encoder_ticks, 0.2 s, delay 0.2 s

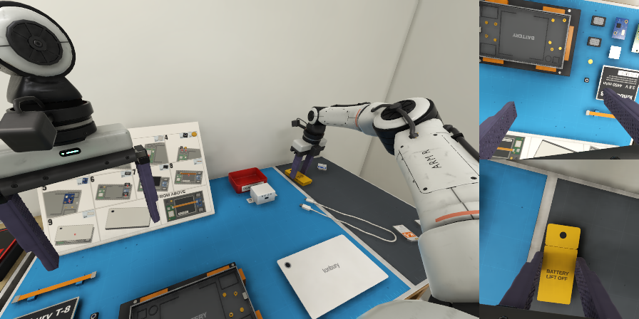R joints -59 122 24 43 134 -66 -19, 508 -670 24, 20 -5 -98, -20 -98 0, 47. L joints 117 4 -91 74 116 -98 71, 440 -29 188, 0 0 -100, 0 100 0, 128. Torso joints 212. Base. Camera 141 -58 429, 69 -56 -45, -63 -78 0
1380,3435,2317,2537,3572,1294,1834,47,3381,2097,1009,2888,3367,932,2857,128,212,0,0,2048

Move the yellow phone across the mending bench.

1574,3418,2258,2681,3483,1250,1918,36,3381,2098,1010,2889,3367,932,2858,128,212,0,0,2048
